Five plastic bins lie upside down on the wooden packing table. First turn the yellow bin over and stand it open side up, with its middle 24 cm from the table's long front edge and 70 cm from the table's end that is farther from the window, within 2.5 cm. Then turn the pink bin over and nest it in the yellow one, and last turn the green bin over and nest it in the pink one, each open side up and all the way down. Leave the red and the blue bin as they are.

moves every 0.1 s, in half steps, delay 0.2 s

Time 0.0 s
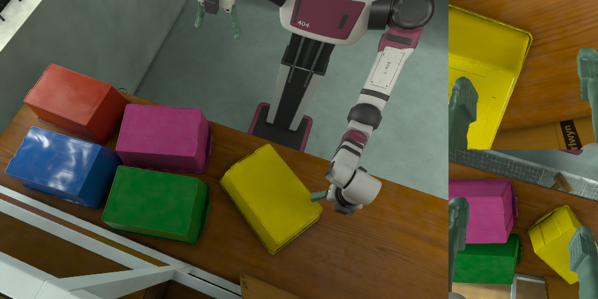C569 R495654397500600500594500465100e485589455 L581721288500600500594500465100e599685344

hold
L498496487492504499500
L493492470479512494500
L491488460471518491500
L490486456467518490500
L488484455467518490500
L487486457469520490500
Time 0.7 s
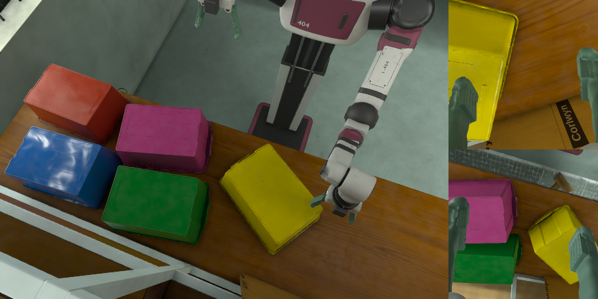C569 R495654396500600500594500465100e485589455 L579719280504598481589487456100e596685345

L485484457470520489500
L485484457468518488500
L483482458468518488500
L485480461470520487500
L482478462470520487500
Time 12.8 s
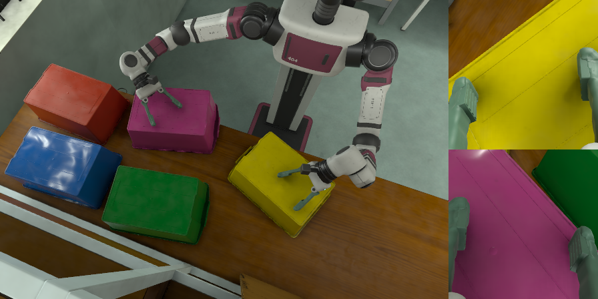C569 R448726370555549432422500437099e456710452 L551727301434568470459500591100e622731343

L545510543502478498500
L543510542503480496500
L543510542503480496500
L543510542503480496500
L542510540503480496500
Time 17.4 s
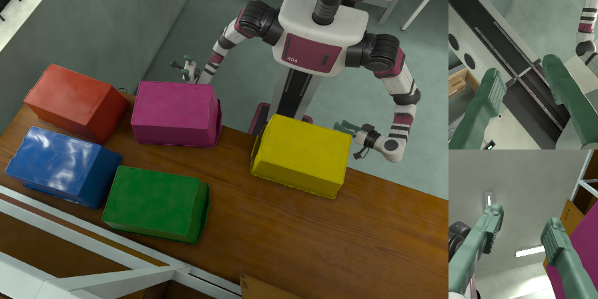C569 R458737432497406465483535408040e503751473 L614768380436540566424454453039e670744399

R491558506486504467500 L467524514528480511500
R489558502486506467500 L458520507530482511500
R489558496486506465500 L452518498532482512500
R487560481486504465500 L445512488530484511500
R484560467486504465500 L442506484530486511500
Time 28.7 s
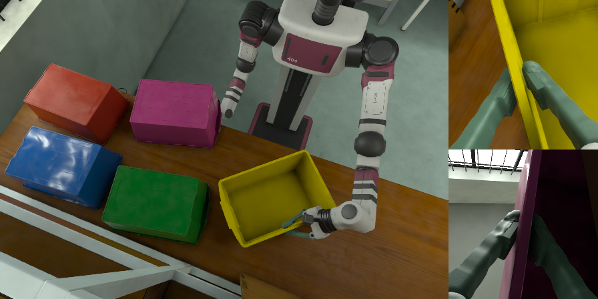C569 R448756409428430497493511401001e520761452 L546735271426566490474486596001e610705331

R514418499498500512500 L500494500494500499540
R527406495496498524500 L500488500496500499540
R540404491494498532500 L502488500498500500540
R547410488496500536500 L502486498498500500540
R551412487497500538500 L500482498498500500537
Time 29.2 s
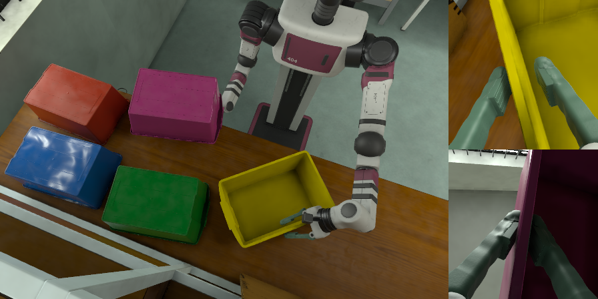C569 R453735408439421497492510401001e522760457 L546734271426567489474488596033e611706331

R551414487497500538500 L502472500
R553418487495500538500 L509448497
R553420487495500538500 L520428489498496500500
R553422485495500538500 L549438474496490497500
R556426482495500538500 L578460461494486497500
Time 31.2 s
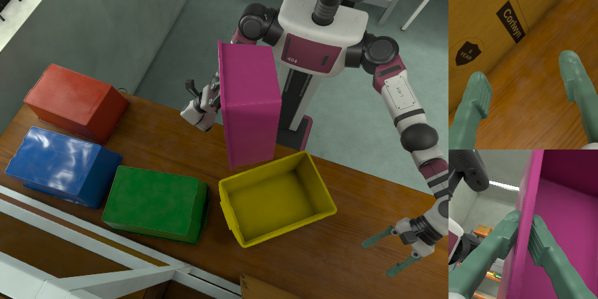C569 R507681371571430506493484402001e491749416 L599704249443568454442506581070e637689329

R538494458496506534500
R536494458496506534500
R534494459496504536500
R533494461496506536500
R533494461496506534500
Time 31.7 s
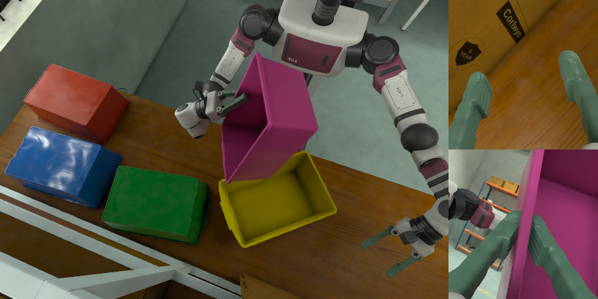C569 R517680359591459505496480402001e485738402 L599704249443568454442506581070e637689329

R533496463496506534500
R531496463494506533500
R529500464494506533500
R527502464494508535500
R526504466494508535500
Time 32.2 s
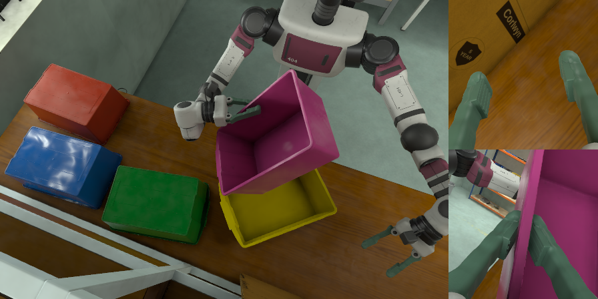C569 R526680348600493500499477403001e484725390 L599704249443568454442506581070e637689329

R524506466494508533500
R522510465494508533500
R521512463494508533500
R521516463494508535500
R519520461494508535500
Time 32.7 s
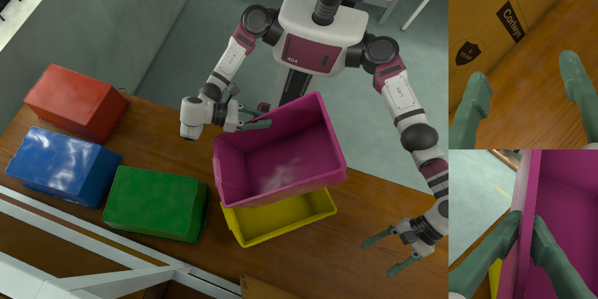C569 R532683338596527493500475403001e485713381 L599704249443568454442506581070e637689329

R518528458492508533500
R518534456492508533500
R517540452492510535500
R514542454492508533500
R509526473495504519500
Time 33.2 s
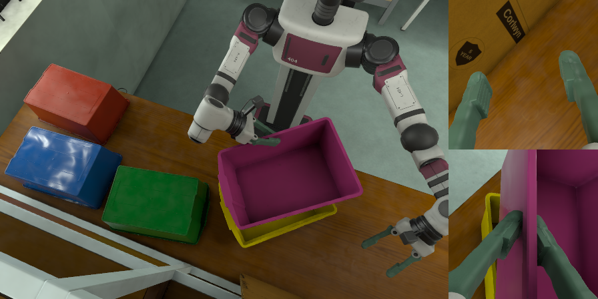C569 R538692326580558485502471404001e492704374 L599704249443568454442506581070e637689329

R503508492
hold
hold
hold
R500496500496500499500
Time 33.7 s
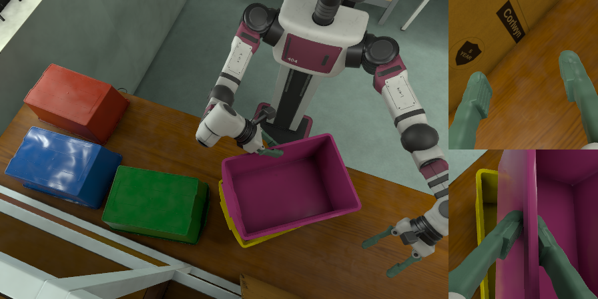C569 R539696322574565483503470405001e495704372 L599704249443568454442506581070e637689329

R488496498492496497500
R468496496491486494500
R462514495493484495500
R480546498
R496570499498500502500
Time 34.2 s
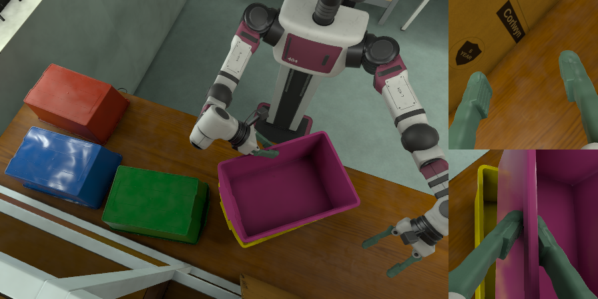C569 R534697321578562487510467406001e492702373 L599704249443568454442506581070e637689329

R504574501
R506570501499498504500
R504564501
R500554500500498502500
R500542500
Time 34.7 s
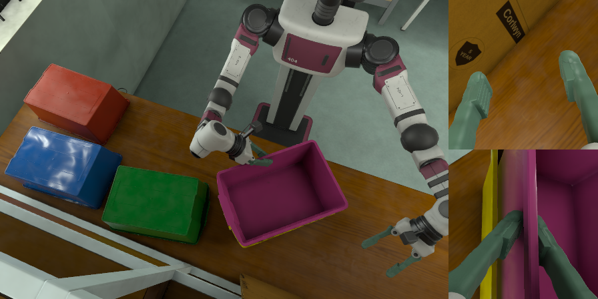C569 R534717321576564488512468406001e494715377 L599704249443568454442506581070e637689329

R500534500498500502500
R500528502
R500516502
R500506502
hold
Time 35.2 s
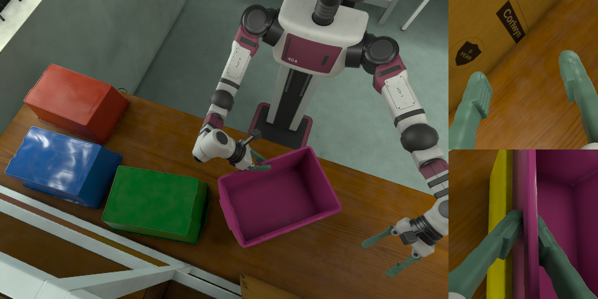C569 R534726321575565488513468406001e495720379 L599704249443568454442506581070e637689329

hold
R502498502500500500540
R502496502500500500540
R500494500498500500540
R500488500496500499540
R500484502496500499540
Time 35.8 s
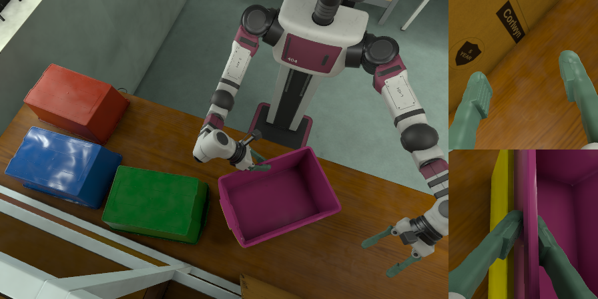C569 R534726321575565489513469406001e495719379 L599704249443568454442506581070e637689329

R500482502496500499540
R500482502498500500540
R500472502500500498540
R494450499500502498540
R487434494501508496540
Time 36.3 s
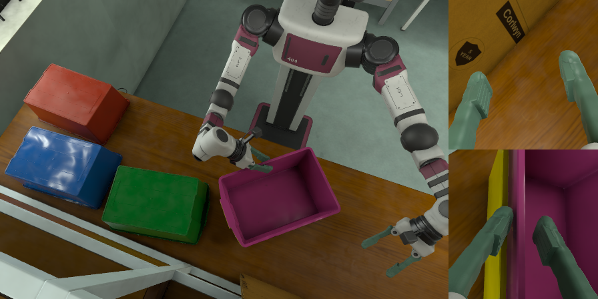C569 R534721321575565488513468406031e495717378 L599704249443568454442506581070e637689329

R470448487502518490540
R453476479503526482540
R443492476503532480540
R439494475503532480533
R442494473503532482500
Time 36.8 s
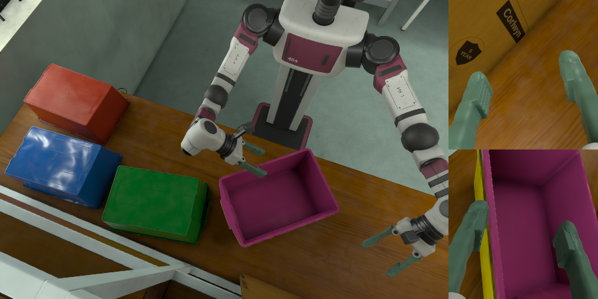C569 R524710317578557475492470405076e488712379 L599704249443568454442506581070e637689329

R444494474503532482500
R444496474501532482500
R442498471501532482500
R442498471499532482500
R444500472499532482500
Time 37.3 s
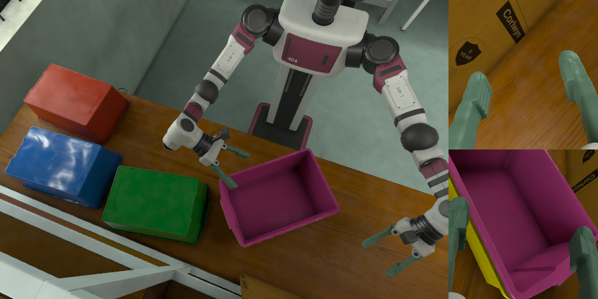C569 R508709309577544453459477412100e480713385 L599704249443568454442506581070e637689329

R444504472499534484500
R444504472499534484500
R446504474499534486500
R446506472499534486500
R446508472498534487500
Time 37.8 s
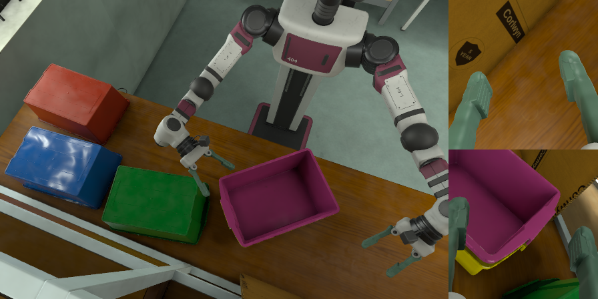C569 R493710301565532431431485429100e477716390 L599704249443568454442506581070e637689329

R444508470500536488500
R445508468502536490500
R445512466503536492500
R447514464505536495500
R451516465507536497500
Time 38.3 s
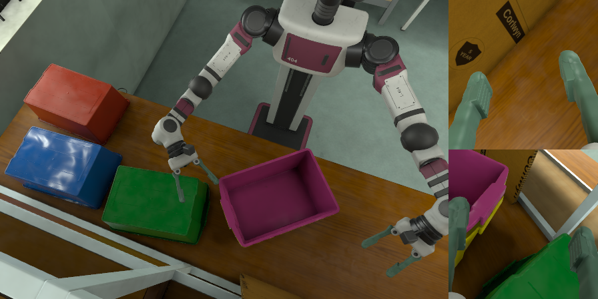C569 R477712293542527413411494455100e476717392 L599704249443568454442506581070e637689329

R453518467510536500500
R453514469512536500500
R452512473514536500500
R451510479514536500500
R446510486513536498500
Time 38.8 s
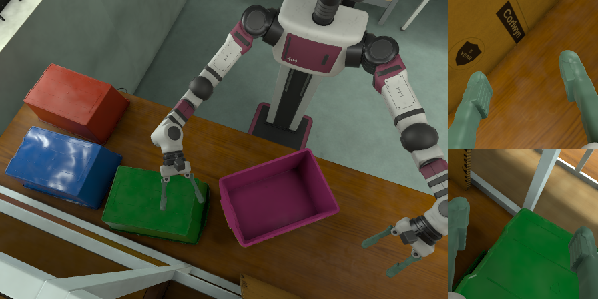C569 R464717284512536407401499486100e477714389 L599704249443568454442506581070e637689329

R439510491513536498500
R431514500512534500500
R426516505512534500500
R423518513511536498500
R426520517509534497500
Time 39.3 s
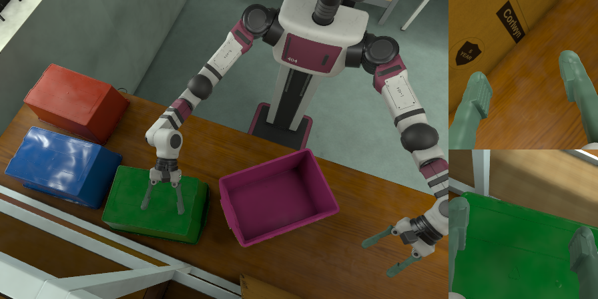C569 R446720283483546413402500519100e476706386 L599704249443568454442506581070e637689329

R453512512506522499500
R485504505
hold
hold
hold
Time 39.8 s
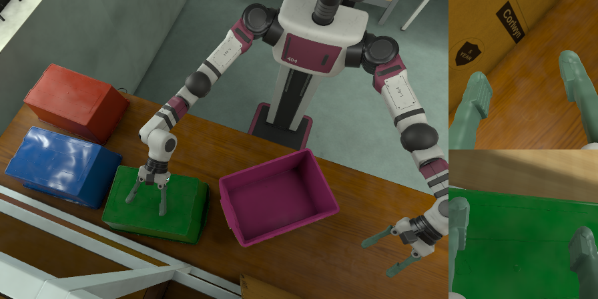C569 R436723285470550419406500535100e476702385 L599704249443568454442506581070e637689329

hold
R500500498
R501500496
hold
hold
hold
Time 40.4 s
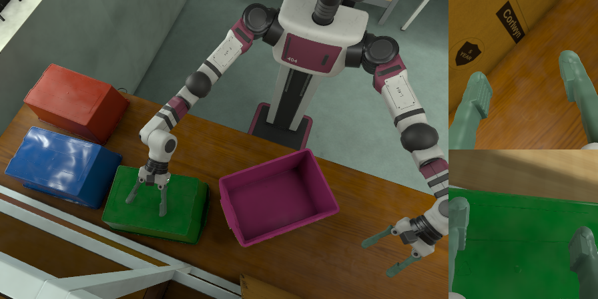C569 R436723285470550419406500535100e476702384 L599704249443568454442506581070e637689329

R500512500
R498526498
R498526498
R502514502
R505512527504500499500
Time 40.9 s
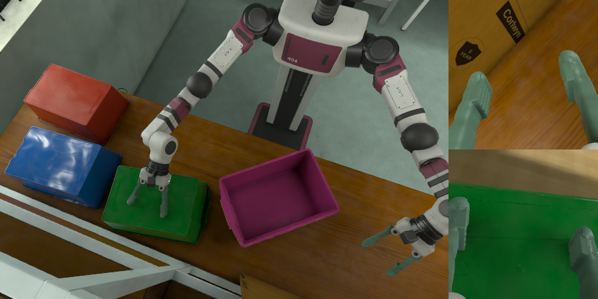C569 R436726284470550419406500535100e477702384 L599704249443568454442506581070e637689329

R507512552511500496500
R508512570513502494500
R512512581515502495500
R515512588515500495500
R515512590518498493500
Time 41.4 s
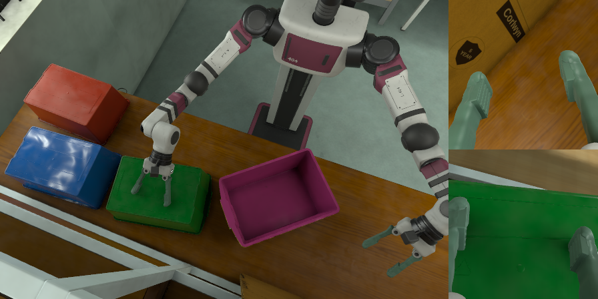C569 R439727298471556423406500535100e471714395 L599704249443568454442506581070e637688329

R513512590518498493500
R513512588518500493500
R513512590518500493500
R513512590518500493500
R515512590518500493500
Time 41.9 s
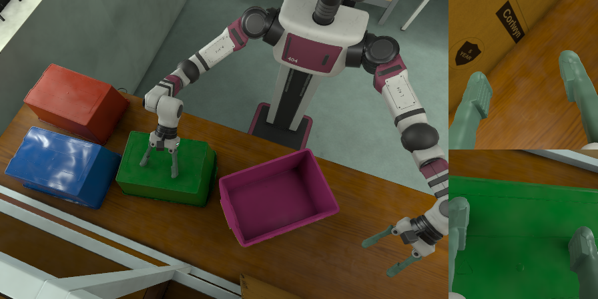C569 R443727321474567430406500535100e462717413 L599704249442568454442506581070e637688329

R515512590518500493500
R515512590518500493500
R513512590518500493500
R513512590518502493500
R514512592518502493500
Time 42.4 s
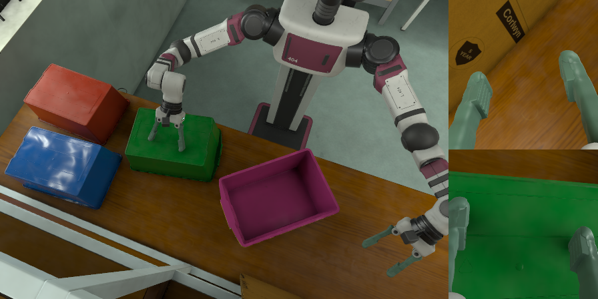C569 R448727345478577440406500534100e455711432 L600704249442568454442506581070e637689329

R513512588517500495500
R512512579515500495500
R509510567515500495500
R506510556513500496500
R506510538509500497500
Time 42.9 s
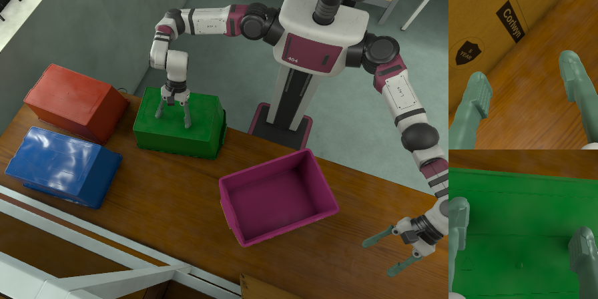C569 R452728366482584450406500535100e453694451 L600704249442568454442506581070e637689329

R502510521
hold
hold
hold
R497490504502500498490
R494472501501500496490
